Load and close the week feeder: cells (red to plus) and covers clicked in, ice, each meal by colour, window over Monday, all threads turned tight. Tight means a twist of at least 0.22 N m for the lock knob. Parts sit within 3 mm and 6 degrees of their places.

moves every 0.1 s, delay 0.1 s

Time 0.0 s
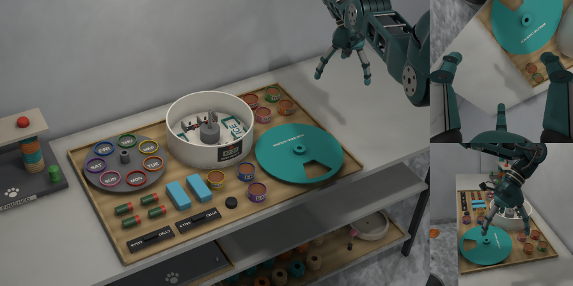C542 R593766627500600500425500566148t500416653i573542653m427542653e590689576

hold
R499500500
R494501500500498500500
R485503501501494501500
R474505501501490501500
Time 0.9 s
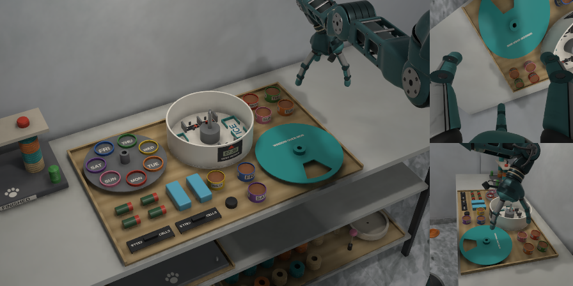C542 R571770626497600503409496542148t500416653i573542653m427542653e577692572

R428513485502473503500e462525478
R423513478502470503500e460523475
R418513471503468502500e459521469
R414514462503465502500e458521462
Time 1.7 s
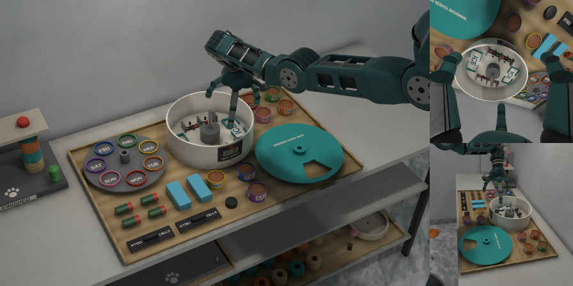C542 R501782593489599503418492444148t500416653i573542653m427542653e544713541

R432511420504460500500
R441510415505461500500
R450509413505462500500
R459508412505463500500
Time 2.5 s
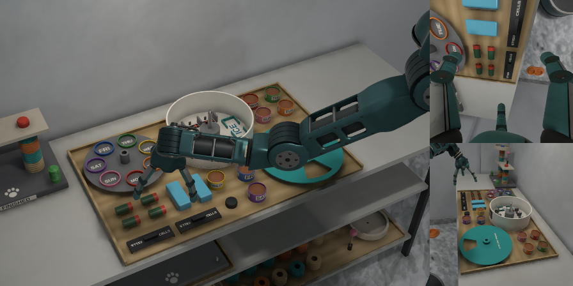C542 R463789524488599507510508401148t500416653i573542653m427542653e537729500

R494502433506474500500
R498502442505477501500
R501501451505481501500
R502500460504485501500
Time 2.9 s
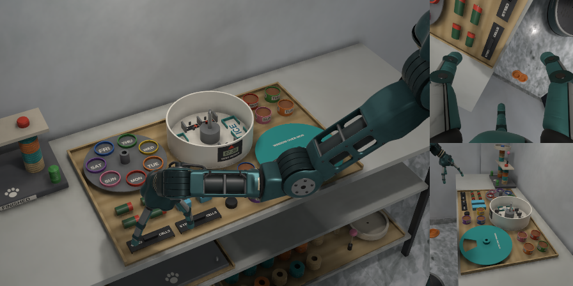C542 R460790496484598511545517412148t500416653i573542653m427542653e542735485

R503500469503488500500
R502500479502491500500
R501501489
R500500496500499500500
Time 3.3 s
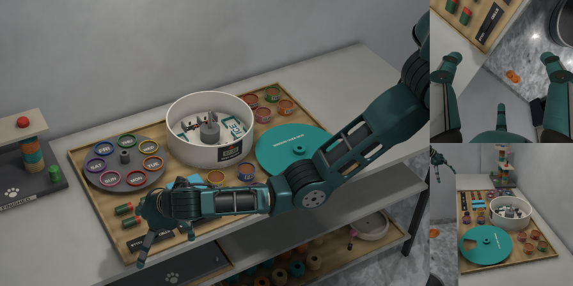C542 R461790484482598513559521422148t500416653i573542653m427542653e546738478

hold
hold
B501500500
B508500496
B522500489
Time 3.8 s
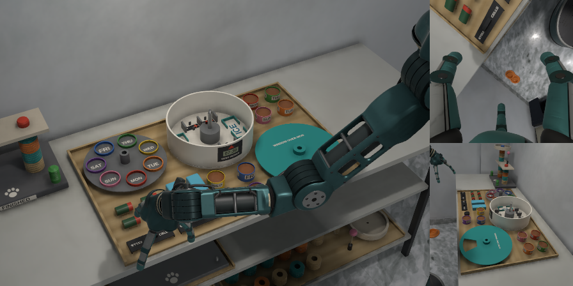C542 R461790483482598513559521422148t500416653i573542653m427542653e545738479

B537499480
B548499474
R496504506 B555499471
B558498470
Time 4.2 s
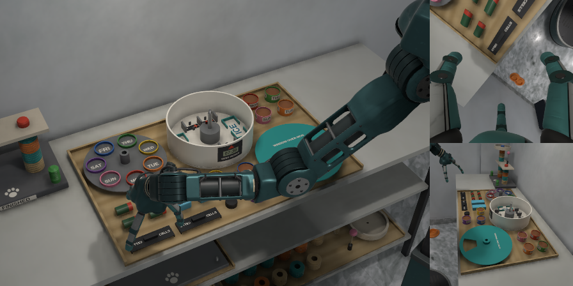C542 R451789501483597514555521419148t500416653i573542653m427542653e535738491

B555498470
B548499476
B537499483
R502498497 B522500488
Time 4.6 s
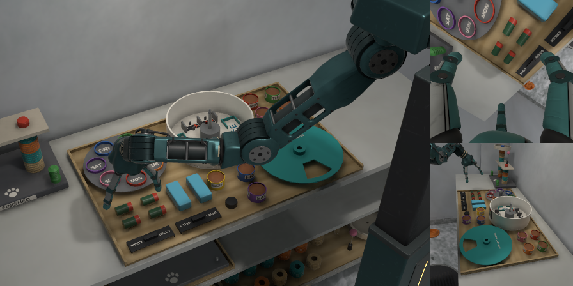C542 R435790535484598515547520414148t500416653i573542653m427542653e517738519

B508500496
hold
hold
hold
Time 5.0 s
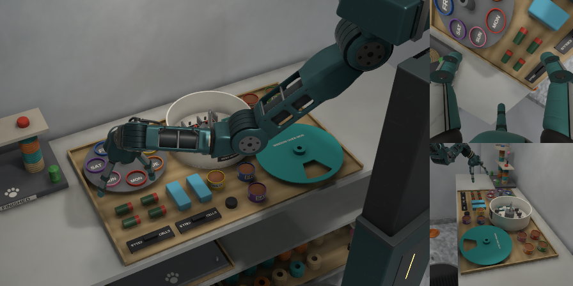C542 R433790540485598515546520413148t500416653i573542653m427542653e516738521

hold
hold
hold
hold
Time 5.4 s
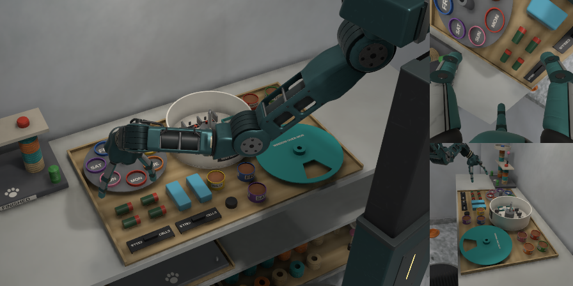C542 R433790540485598515546521414148t500416653i573542653m427542653e516738521

hold
R501500499
R500506501e500506500
R499515501e500514500
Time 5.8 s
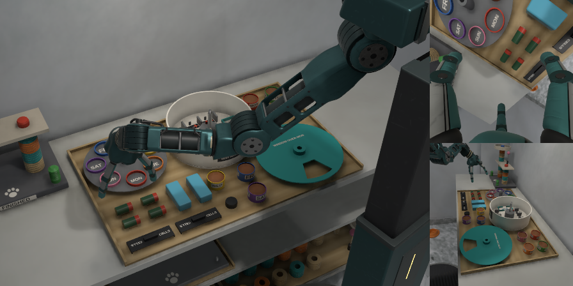C542 R434790539484598515546521414148t500416653i573542653m427542653e516738521

R500522501e500520500
R500525500e500521500
R500524500e500521500
R500521500e500521500
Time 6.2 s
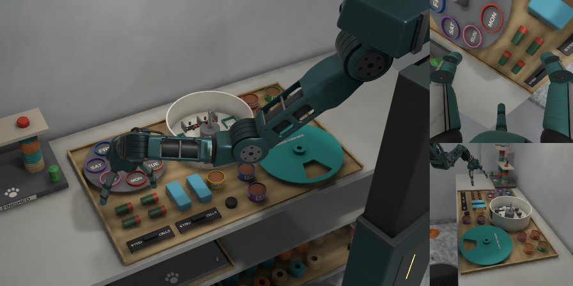C542 R434800539485598515546521414148t500416653i573542653m427542653e516748521

R500519500e500520500
R500520500e500520500
R500516500e500520500
R500508500e500515500
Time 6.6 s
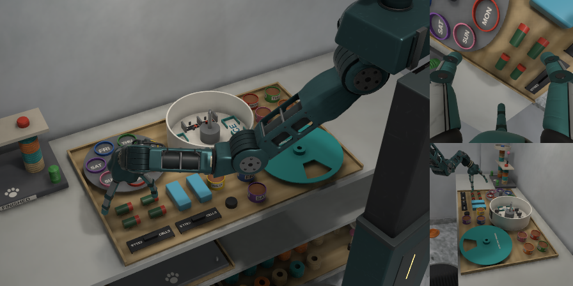C542 R434809540485598515546521414148t500416653i573542653m427542653e516757521

hold
hold
hold
hold
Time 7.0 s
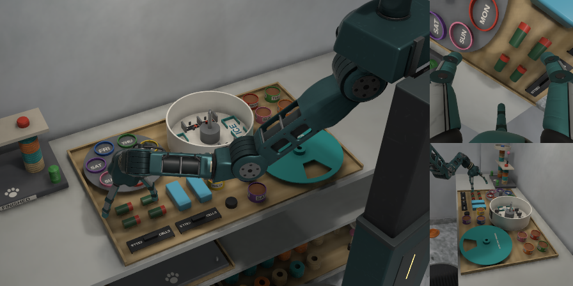C542 R433810539484598515546521414148t500416653i573542653m427542653e516758521

R500500500t500503500i495497500m505497500
Rt500508501i490494502m510494502
Rt500523506i476486506m524486506
Rt500524505i476486504m524486504
Rt500520503i476486502m524486502
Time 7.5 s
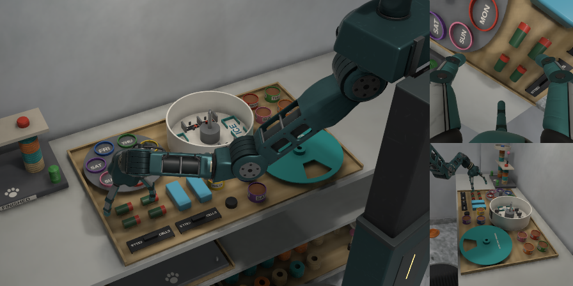C542 R433810539484598515546521414118t500431656i557533657m443533656e516758521

Rt500511500i476486499m523486499
Rt500509499i480488499m520488499
Rt500509498i482490499m518490499
Rt500512496i483490498m517490498
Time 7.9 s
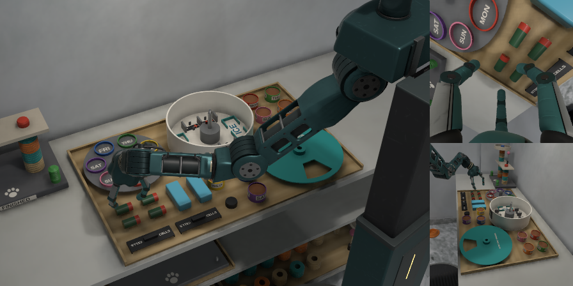C542 R433810539484598515546521414069t500447657i532519657m467519657e516758521

Rt500511496i483490497m517490497
Ri486492496m514492496
hold
hold
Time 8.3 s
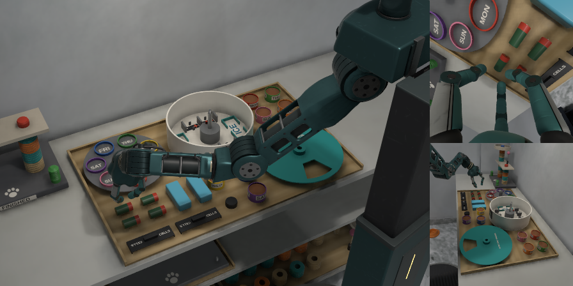C542 R433810539484598515546521414027t500461653i511506653m489507653e516758521

hold
hold
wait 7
R500508500
R501517499
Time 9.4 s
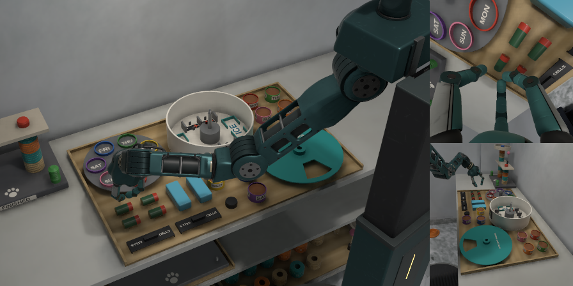C542 R433811539484598515546521414023t500461653i509505652m491505652e516758521

R501529499
R501537499
R500532500
R500522500
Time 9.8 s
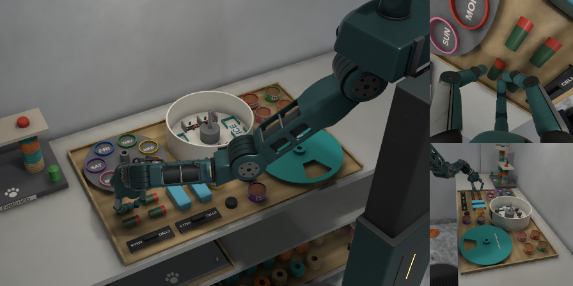C542 R434824539485598515546521414023t500461653i509505652m491505652e515757520

R500511501
R500505501
hold
hold
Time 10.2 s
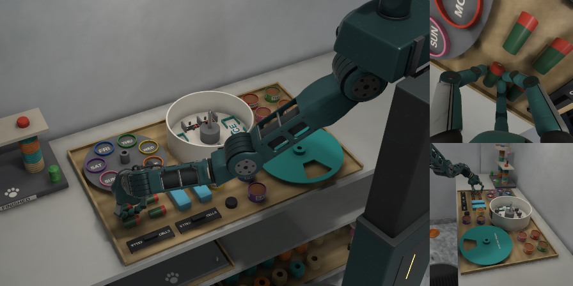C542 R434828539484598515546521414023t500461653i509505652m491505652e514755520

hold
Rt500509500
hold
Rt500509500
Rt500509500
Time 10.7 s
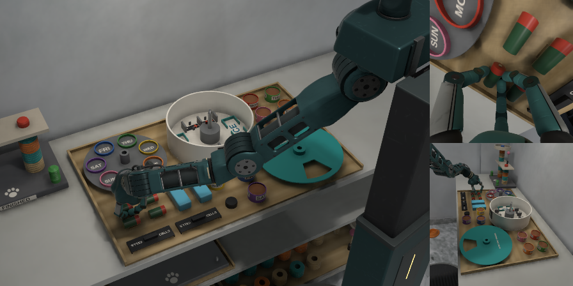C542 R434827540484598515546521414020t500467654i509505652m491505652e514755521

R500501500t500510499
Rt500511498
Rt500514496
Rt500517494m501499500
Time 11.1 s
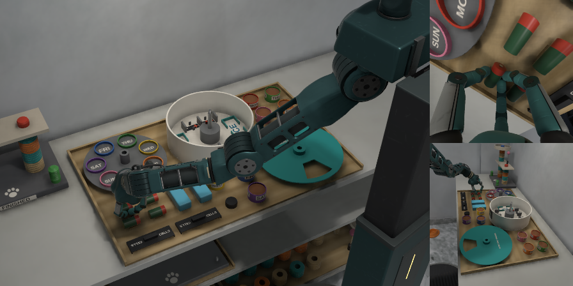C542 R433827540484598515546521414019t500468655i509505653m491505652e513755521

Rt500517494i498499500
hold
hold
R501493499
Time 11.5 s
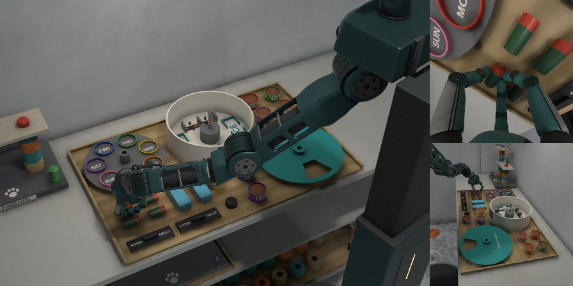C542 R433827540484598515546521414019t500469654i510506653m491505653e513755521

R502485501
R505481511499500500500
R511481524t500512497i498499498
R519480539498500499500t500515495m502499498
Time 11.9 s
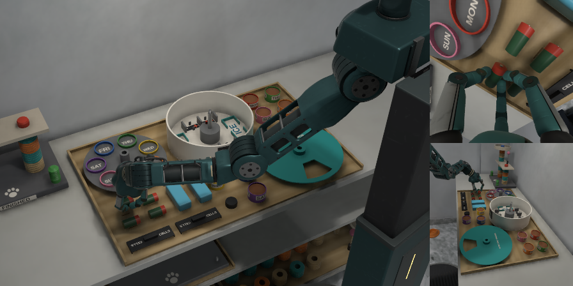C542 R436820544484598514546520413019t500470654i510506654m490506653e519761523

R524478549t500517494m503498497
R526476554498500499500i497498497m504498497
R526476554498500499500t500518493i496498497m505497497
R527476554498500498500i495497497m506497498
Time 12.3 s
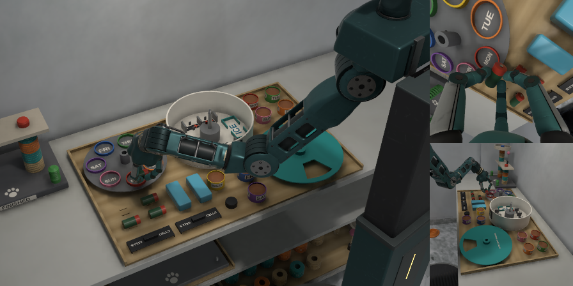C542 R447810566486598511546516413019t500470654i510506652m490506652e528767534

R527477554498500498500
R527478555498500499500
R527480555498500499500
R527484556498500498500
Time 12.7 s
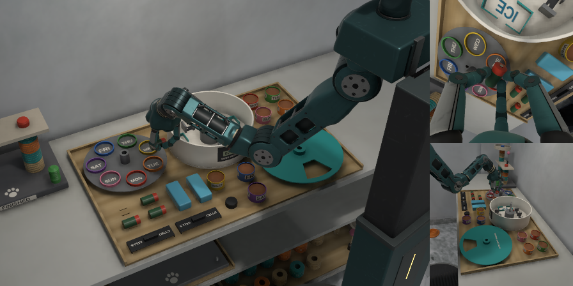C542 R458802587487599508546513412019t500470654i510506652m490506653e531768542

R527490556498500498500
R527498556498501498500
R528505557498501499500
R527509554498500499500
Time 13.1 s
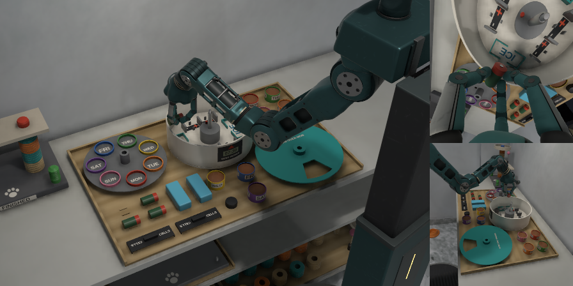C542 R471800614490599504546508412019t500470654i510506652m490506653e535765558

R525511549
R518509537499500500500
R511506523
R505503510
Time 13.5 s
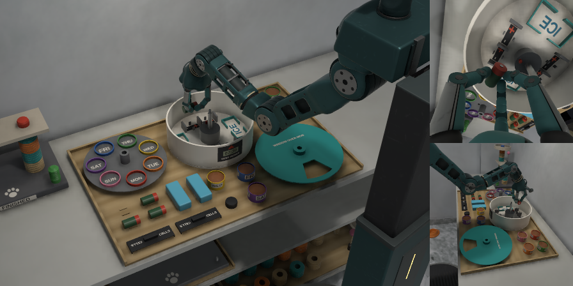C542 R480804631491600501546505412019t500470654i510506652m490506653e537761567

R501503502
R499502499
R500501499
R500501500500500499500
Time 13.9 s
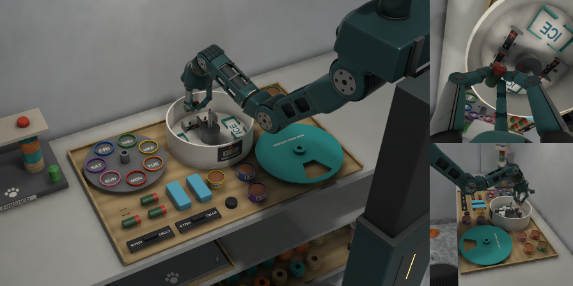C542 R480804632491600502546506412019t500470654i510506652m490506653e538761568

hold
hold
hold
R501511501500501504500
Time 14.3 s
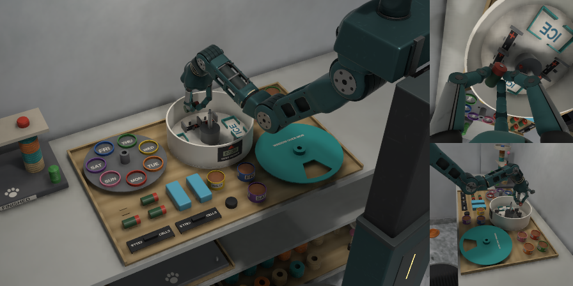C542 R480805632492600501546505412019t500470654i510506652m490506653e537761568

R501522502500501507500
R502528501499500505500
R501527501500500502500
R500525500
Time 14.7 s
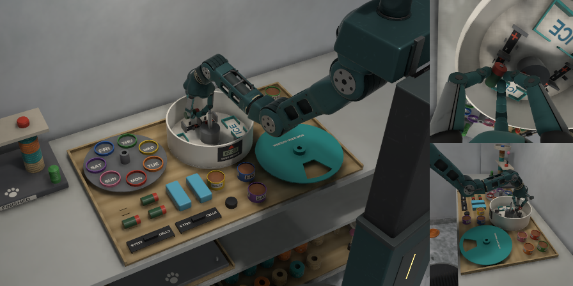C542 R480816632485599501545508411019t500470654i510506652m490506653e541764567

R499519500
R500513500500500500500
R502511500i498499499m504498498
Rm503498499
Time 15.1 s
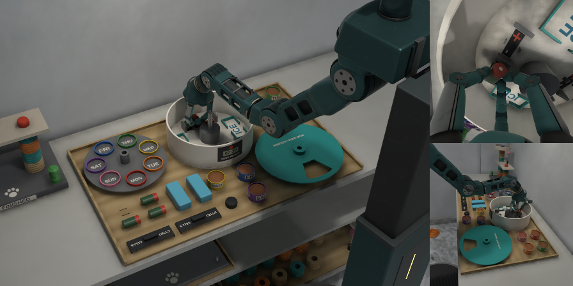C542 R479820632484599502545509411018t500470654i509505652m491505653e540763566

Rm502499499
Rt500515494
hold
Ri499499500
R503506501
R503503501
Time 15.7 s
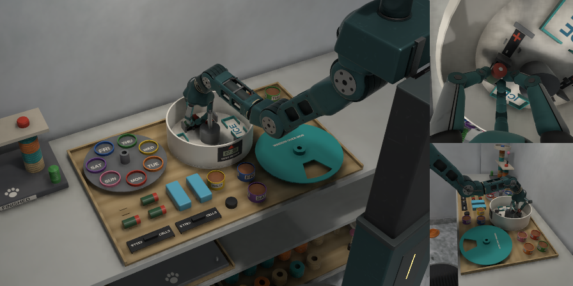C542 R480820632484599502545509411018t500470653i510506651m491505653e541764566

R503497501
R503488501
R502474501500500498500i497498499
R500463500500500497500i495497498
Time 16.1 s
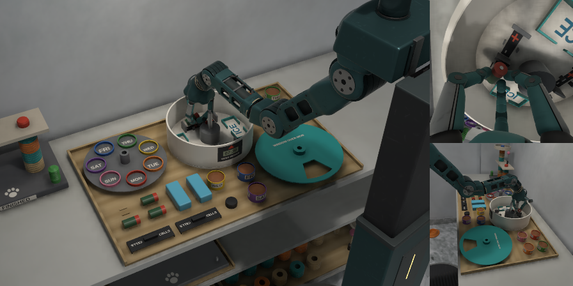C542 R480815632486599501545508411019t500471653i512507653m491505653e540764566

R499468498500499496500m502499500
R499479498500499495500
R499490499
hold
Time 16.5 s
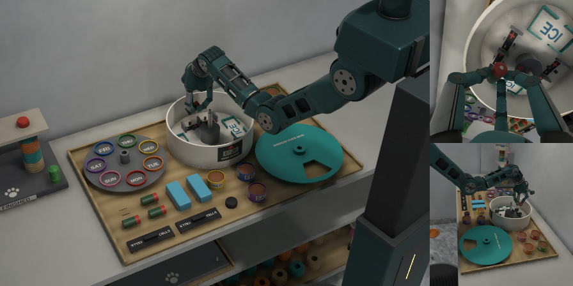C542 R480805632491600502546506412019t500471653i511507653m491505653e538761567

hold
hold
hold
R499491499
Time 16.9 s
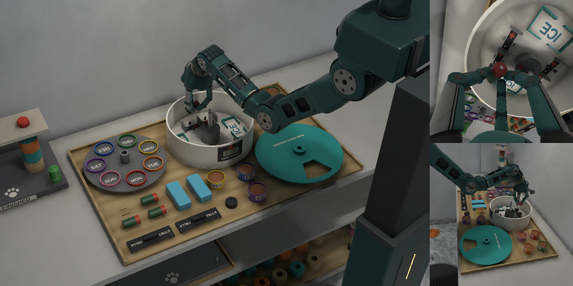C542 R480805632491600501547505412019t500471653i511507653m491505653e538761568

R498484497
R492482487499500501500
R486485475498500502500
R477489461497500503500
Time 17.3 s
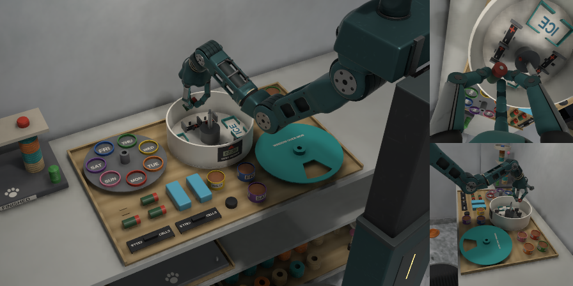C542 R477798626490599500546505412019t500471653i511507653m491505654e536761566

R471495451497500504500
R468501447497501505500
R468506447496501505500
R469511447496500504500
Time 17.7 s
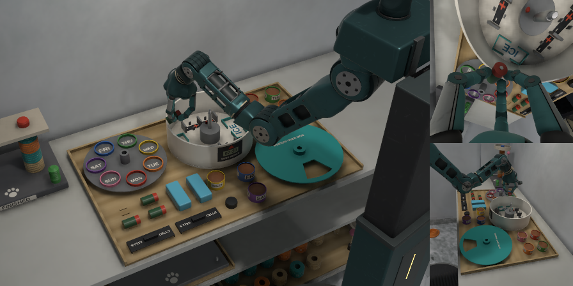C542 R463798604483598496545504411019t500471653i511507653m491505654e532764556

R469515448496500504500
R470519448496500505500
R470520449496500505500
R470521450497500504500
